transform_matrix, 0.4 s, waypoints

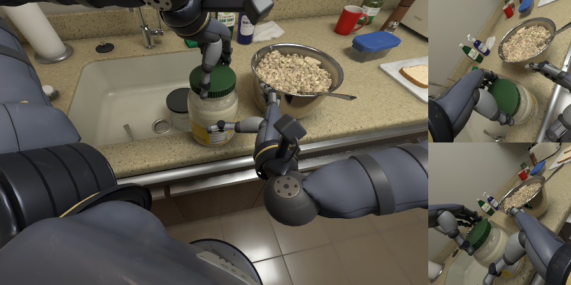R 383 168 1060, 20 95 -22, 98 -20 0, 96, tips 15 -36 106, 21 130 107, 4 130 108, -13 131 105, -30 123 85. L 402 228 1095, 0 -1 -100, -98 -17 0, 93, tips 15 10 123, 21 -98 125, 4 -99 125, -12 -94 122, -28 -94 107. Camera 111 40 1345, 48 32 -82, 55 -83 0
right matrix: 0.046 0.979 0.200 0.383 0.217 -0.205 0.954 0.168 0.975 0.000 -0.221 1.060; gripper: 0.096; thumb: 0.015 -0.036 0.106; index: 0.021 0.130 0.107; middle: 0.004 0.130 0.108; ring: -0.013 0.131 0.105; little: -0.030 0.123 0.085
left matrix: 0.173 -0.985 -0.002 0.402 -0.985 -0.173 -0.006 0.228 0.005 0.003 -1.000 1.095; gripper: 0.093; thumb: 0.015 0.010 0.123; index: 0.021 -0.098 0.125; middle: 0.004 -0.099 0.125; ring: -0.012 -0.094 0.122; little: -0.028 -0.094 0.107

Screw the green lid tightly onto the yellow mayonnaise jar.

right matrix: 0.040 0.978 0.202 0.382 0.214 -0.206 0.955 0.167 0.976 0.005 -0.217 1.060; middle: 0.004 0.131 0.108; little: -0.031 0.125 0.083
left matrix: 0.169 -0.986 -0.001 0.401 -0.986 -0.169 -0.004 0.228 0.004 0.002 -1.000 1.105; gripper: 0.078; thumb: 0.016 -0.034 0.126; index: 0.020 -0.069 0.125; middle: 0.004 -0.081 0.125; ring: -0.012 -0.089 0.122; little: -0.028 -0.090 0.109
